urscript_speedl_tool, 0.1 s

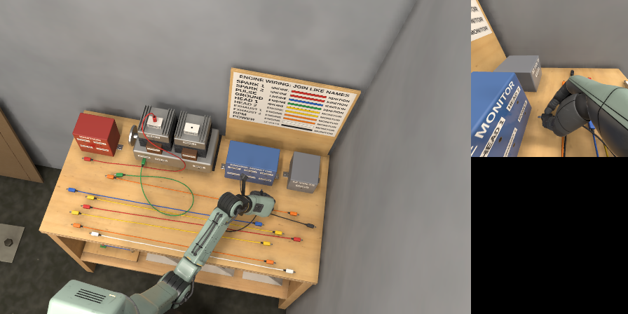R 206 1694 664, 5 80 60, 93 18 -32, 0, tips 17 43 148, 22 68 151, 8 54 76, -14 52 67. Base. Camera 1746, 5 90 44, 100 -6 0

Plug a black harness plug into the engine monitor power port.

speedl(in_tool([0.041, -0.007, 0.039, 0.00, 0.00, 0.00]), a=5)
rq_move(255)
set_thumb([0.000, 0.000, 0.000])
set_index([0.000, 0.000, 0.000])
set_middle([0.000, 0.000, 0.000])
set_ring([0.000, 0.000, 0.000])
set_base([0.000, 0.000, 0.00])
